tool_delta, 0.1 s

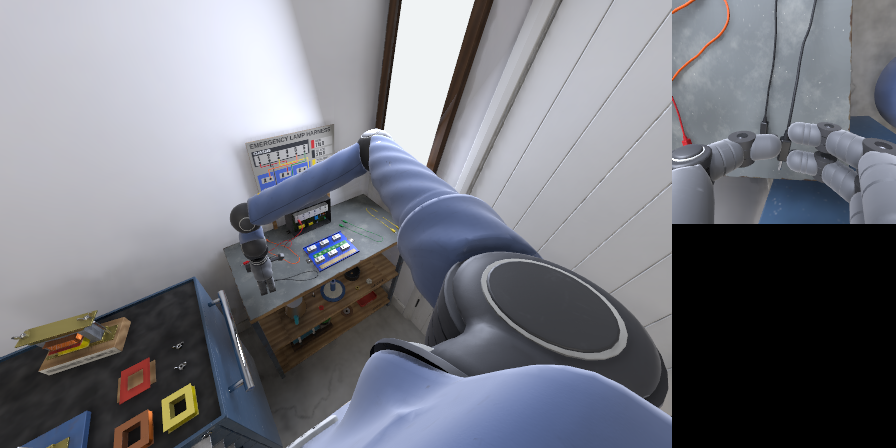R -279 771 518, -9 98 16, 39 18 -90, 5, tips 0 -14 158, 15 13 159, -15 14 160. Base. Head -41 41. Camera 1642, 0 66 75, 100 0 0

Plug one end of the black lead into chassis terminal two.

R529474469515497516495t500503498i500498499m500498500 B500500500
